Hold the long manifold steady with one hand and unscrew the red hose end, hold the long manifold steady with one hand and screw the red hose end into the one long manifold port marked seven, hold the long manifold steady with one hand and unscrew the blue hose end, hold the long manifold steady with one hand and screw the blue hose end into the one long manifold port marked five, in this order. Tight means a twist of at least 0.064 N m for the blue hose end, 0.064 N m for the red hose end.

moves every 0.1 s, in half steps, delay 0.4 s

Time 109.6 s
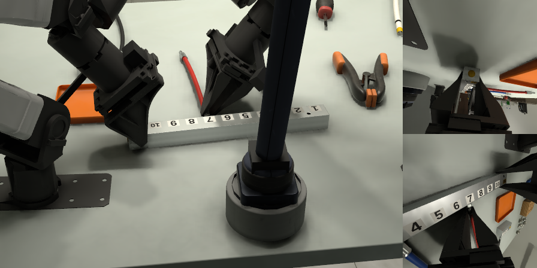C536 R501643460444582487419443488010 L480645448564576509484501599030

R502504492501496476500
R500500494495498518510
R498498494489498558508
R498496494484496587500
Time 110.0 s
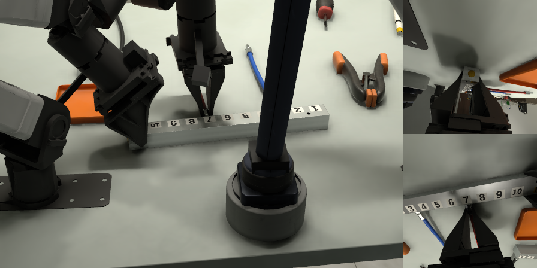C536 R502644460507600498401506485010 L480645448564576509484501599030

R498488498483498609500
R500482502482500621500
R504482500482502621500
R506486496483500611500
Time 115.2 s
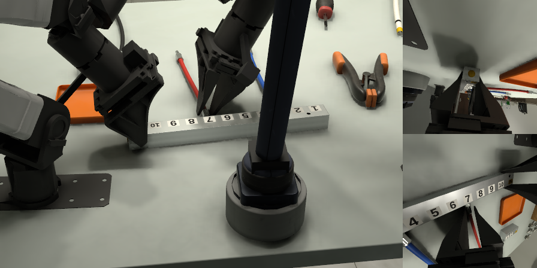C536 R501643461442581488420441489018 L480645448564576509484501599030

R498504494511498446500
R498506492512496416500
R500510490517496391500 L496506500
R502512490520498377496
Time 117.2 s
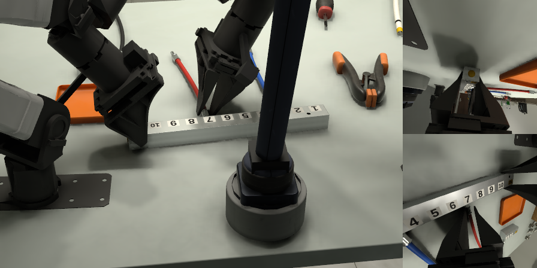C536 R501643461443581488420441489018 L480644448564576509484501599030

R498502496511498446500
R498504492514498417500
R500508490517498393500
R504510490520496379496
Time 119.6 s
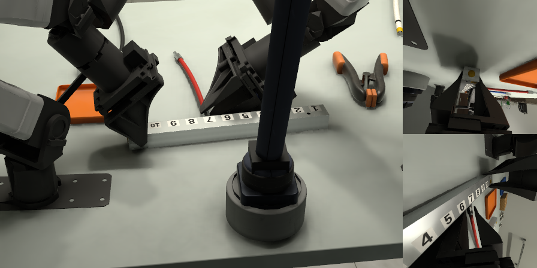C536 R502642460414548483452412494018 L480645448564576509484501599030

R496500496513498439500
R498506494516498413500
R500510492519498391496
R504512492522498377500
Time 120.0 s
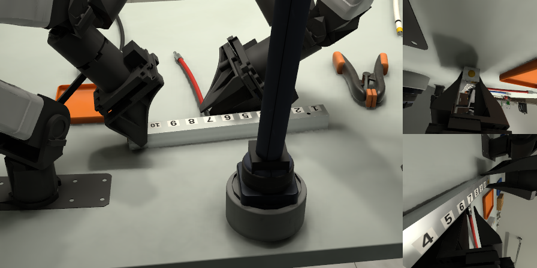C536 R502643460414548482453412493011 L480644448564576509484501599030

R506512492522496377500
R506510492520496383500
R504510492517494405500
R504508492511496432500
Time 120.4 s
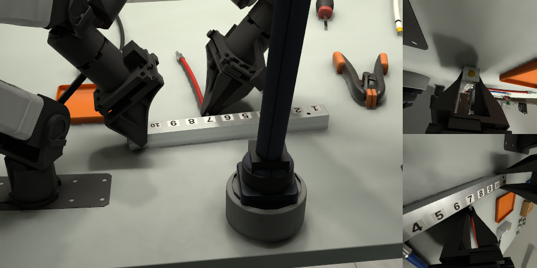C536 R501643460443581487419442488010 L480644448564576509484501599030

R502504494503496476500
R498500496495496518510
R496500496489496558508
R496494496486498587500
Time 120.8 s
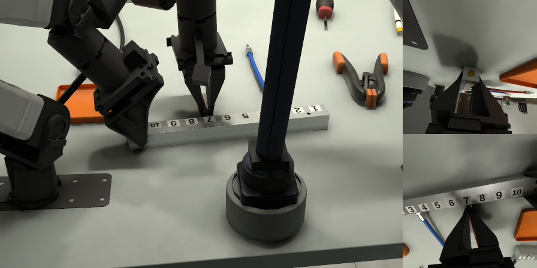C536 R502644460507600497401506485010 L480644448564576509484501599030

R498486502485502609500
R502482502482502621500
R506484498482500621500
R508488494483500611500
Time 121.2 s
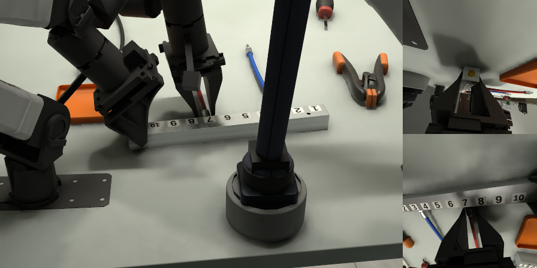C536 R502645459507600496402506484018 L480644448564576509484501599030

R510494492486498589500
R510498494489498562500
R502494496497496524500
R496494496505496486489
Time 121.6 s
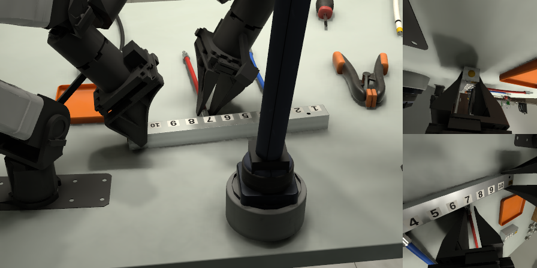C536 R501643461443581488420442489018 L480645448564576509484501599030

R498502494511498446500
R500510492514500415500
R500510490517498391500
R502512490520496379500
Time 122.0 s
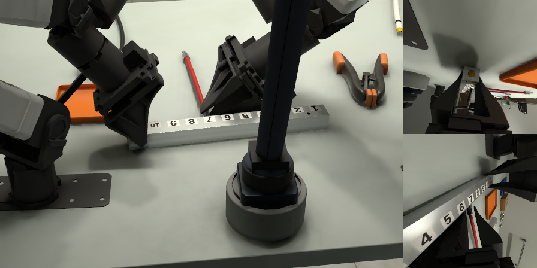C536 R502642460416551483450414492018 L480644448564576509484501599030

R504512490520494379496
R504512490519494385500
R504510490514494409504
R504508490509496434500
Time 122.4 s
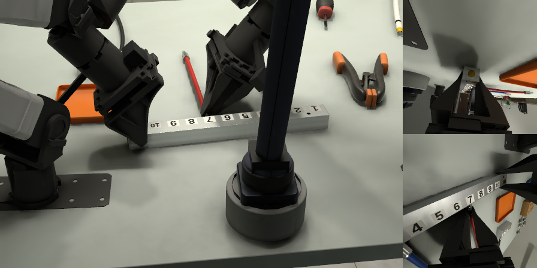C536 R501643460444582487419443488010 L480644448564576509484501599030

R502504492503496476500
R498502496495496516510
R496500496489498556508
R496492496486498587500
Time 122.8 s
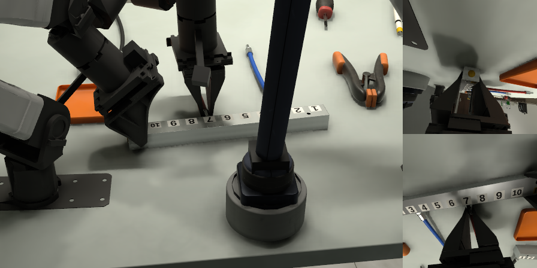C536 R502644460507600497401506485010 L480644448564576509484501599030

R500484502483502611500
R502482502482500623500
R504486498480500619500
R506490494483498609500
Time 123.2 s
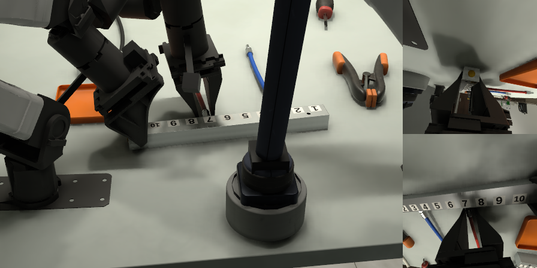C536 R502645459507600496402507484018 L480644448564576509484501599030

R508496492484498587500
R508498492489498562500
R502492496499498524500
R498492496507498486489
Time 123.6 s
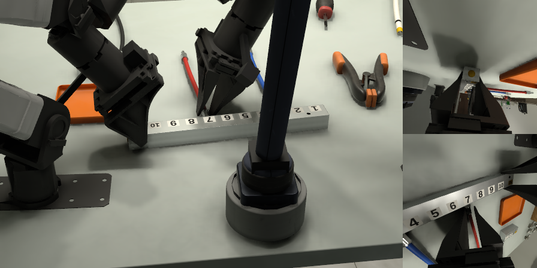C536 R501643461442581488420441488018 L480645448564576509484501599030

R500502496511498446500
R500508494512498414500
R500508492517498391500
R502510490520496379500
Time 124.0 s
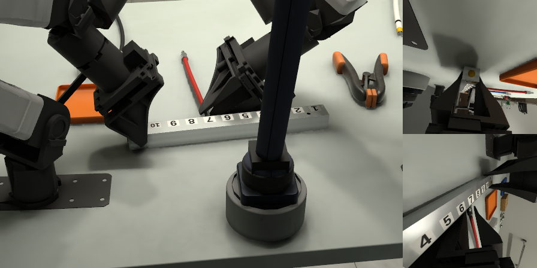C536 R501642460416551483450414492018 L480645448564576509484501599030

R504510490520496379496
R506508490519494387500
R504506492514494409500
R504506492511496434500
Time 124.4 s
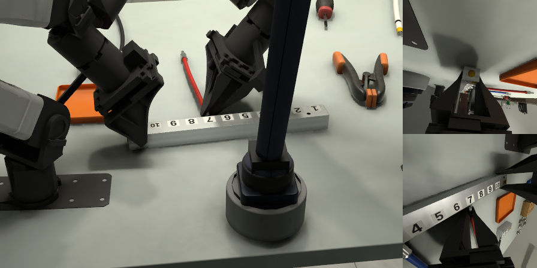C536 R501643460444582487419443488010 L480644448564576509484501599030

R502502492503496476500
R498500496495496518510
R496498496489496556508
R496494494486498587500
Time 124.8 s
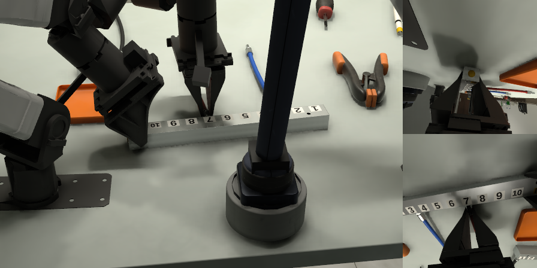C536 R502644460507600497401506485010 L480644448564576509484501599030

R498488500483500611500
R500482502482502623500
R504484500482500621500
R508488496483498609500
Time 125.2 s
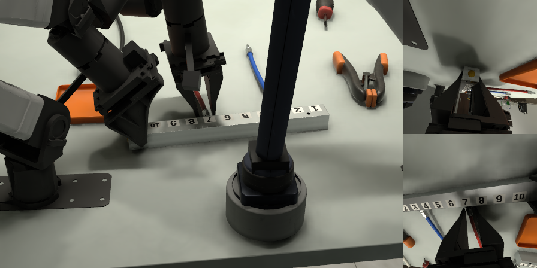C536 R502645459507600496401506484019 L480644448564576509484501599030

R508496494486498587500
R508500494489498564500
R504498496492498538500
hold
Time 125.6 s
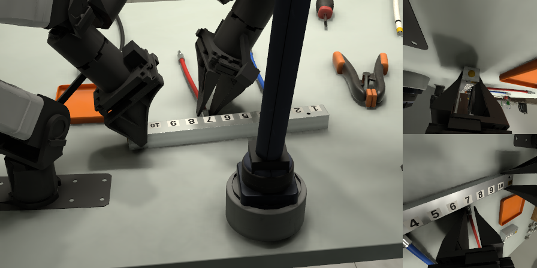C536 R501643460442580488420441489018 L480645448564576509484501599030

hold
R504506498498500500500
hold
R502504496498500498489
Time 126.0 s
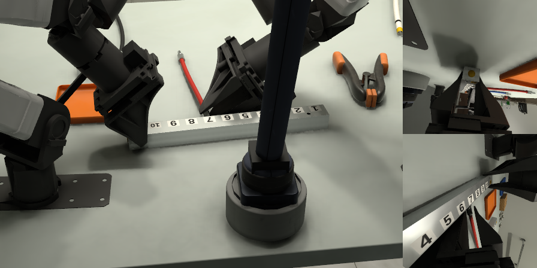C536 R502643460415550483450413493018 L480645448564576509484501599030

R498498496503500484500
R496494496510498466500
R496500496513498437500
R498504494516498413496
